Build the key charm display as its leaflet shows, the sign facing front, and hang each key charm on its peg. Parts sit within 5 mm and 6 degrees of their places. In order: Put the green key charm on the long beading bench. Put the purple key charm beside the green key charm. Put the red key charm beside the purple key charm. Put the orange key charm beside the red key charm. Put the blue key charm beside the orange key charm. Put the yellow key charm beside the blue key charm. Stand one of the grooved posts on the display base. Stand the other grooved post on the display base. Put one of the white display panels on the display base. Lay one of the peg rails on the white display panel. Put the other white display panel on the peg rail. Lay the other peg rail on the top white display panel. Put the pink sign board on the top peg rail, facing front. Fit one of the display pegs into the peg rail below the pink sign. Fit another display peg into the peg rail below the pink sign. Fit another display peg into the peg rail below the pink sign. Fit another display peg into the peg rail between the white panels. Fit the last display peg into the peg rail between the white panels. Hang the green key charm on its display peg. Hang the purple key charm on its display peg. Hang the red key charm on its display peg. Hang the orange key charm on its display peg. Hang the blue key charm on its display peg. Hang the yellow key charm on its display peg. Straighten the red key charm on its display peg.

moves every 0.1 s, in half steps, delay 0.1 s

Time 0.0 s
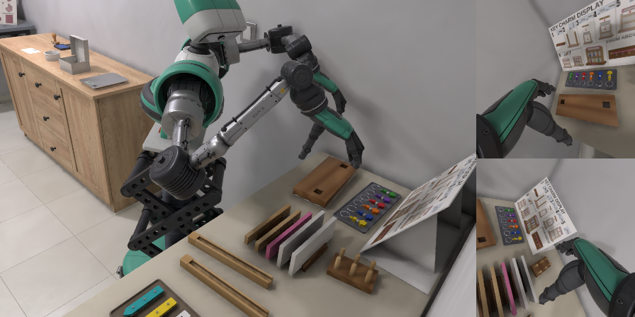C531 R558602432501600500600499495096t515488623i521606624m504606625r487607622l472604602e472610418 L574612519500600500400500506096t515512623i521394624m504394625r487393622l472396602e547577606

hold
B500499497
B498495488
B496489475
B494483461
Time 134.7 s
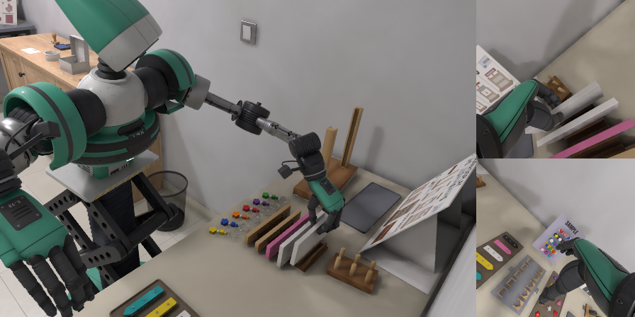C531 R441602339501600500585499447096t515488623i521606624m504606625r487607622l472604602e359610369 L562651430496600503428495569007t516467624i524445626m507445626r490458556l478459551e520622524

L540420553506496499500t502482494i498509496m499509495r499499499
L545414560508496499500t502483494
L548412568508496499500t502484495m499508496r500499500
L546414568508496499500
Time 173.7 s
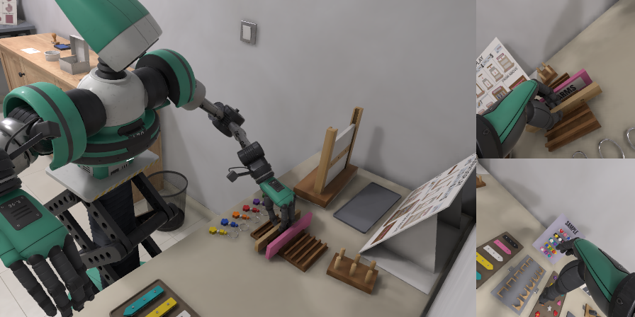C531 R441602339501600500585499447096t515488623i521606624m504606625r487607622l472604602e359610369 L539670447514598484429521568006t515464624i524442625m507442625r491460563l479461557e500642555

L500490500l501499497
L500480500t503474488r499500497
L500472500t503475489i499513495m497513493r499500497l500500498
L500472500t503476489i499512495l500500498
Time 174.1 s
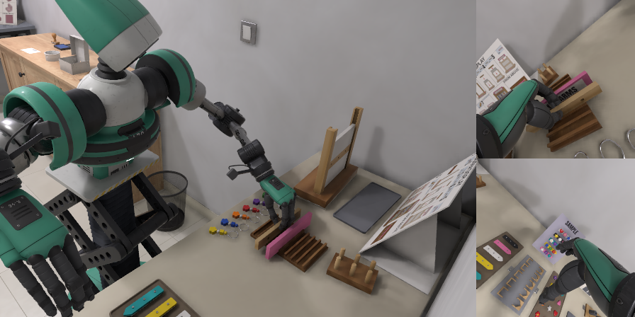C531 R441602339501600500585499447096t515488623i521606624m504606625r487607622l472604602e359610369 L539667447514598484429522568006t515464624i523442625m508442625r490460560l479460554e501641555

L500478500t503477490m498512494r500499497l500500498
L500484500l500499498
hold
Lr500499499l500499499
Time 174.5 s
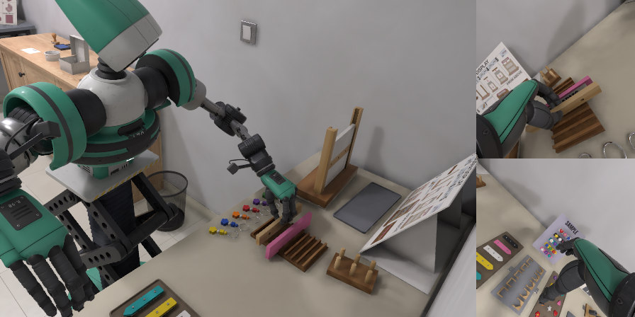C531 R441602339501600500585499447096t515488623i521606624m504606625r487607622l472604602e359610369 L539664447514598484430522568006t515464624i523442625m507443625r490459557l479460552e502640555

L500500500
hold
L500498500r500499499l500499499
L505492503
L511480507
L524462511
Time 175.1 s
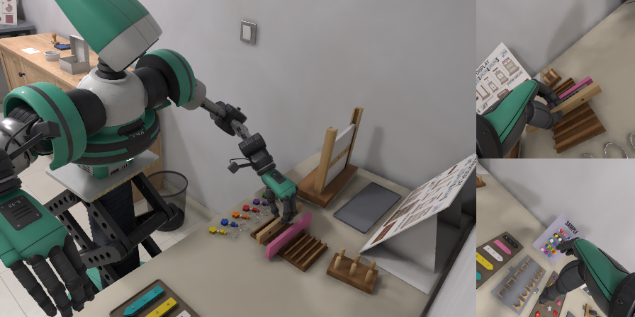C531 R441602339501600500585499447096t515488623i521606624m504606625r487607622l472604602e359610369 L540662448514598484430521568006t515464624i523442625m507443625r490458556l478458551e502640555

L535446517
L548426524
L556410528500498500500
L563400532t502476490r499499500
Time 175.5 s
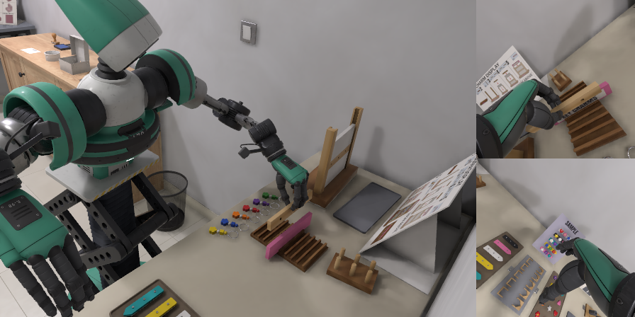C531 R441602339501600500585499447096t515488623i521606624m504606625r487607622l472604602e359610369 L549648452514598484429521567006t515464624i523443625m507443625r490458556l478458551e506634556

L563400534500498500500
L566398535500498500500e528454496
L563398534e529454490
L565396533500498500500
